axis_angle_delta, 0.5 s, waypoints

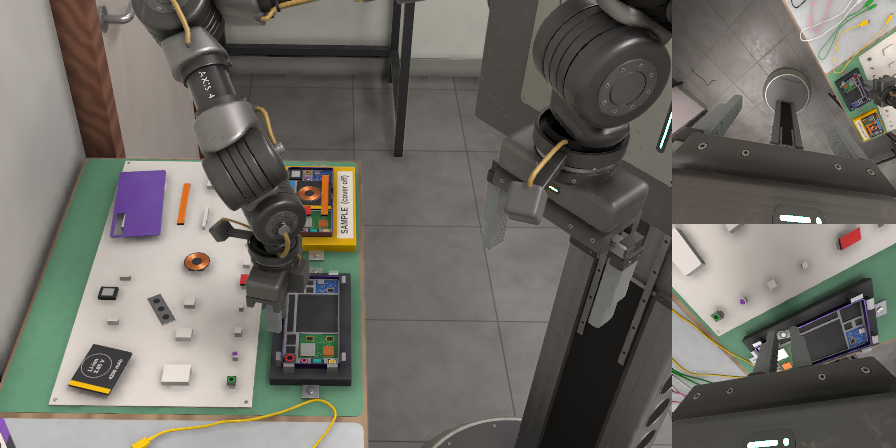R 385 -272 54, 0 0 -100, -81 -59 0, 18. L 368 120 445, 0 0 -100, 0 -100 0, 110. Base. Camera 840 398 957, -48 -57 -67, -77 63 1

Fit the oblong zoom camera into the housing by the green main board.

right position: -1.0 2.2 -0.8; rotation: 0.01 0.00 1.00 14.1; gripper: 1.5
left position: 0.0 0.0 0.0
base: 0.0 0.0 0.0
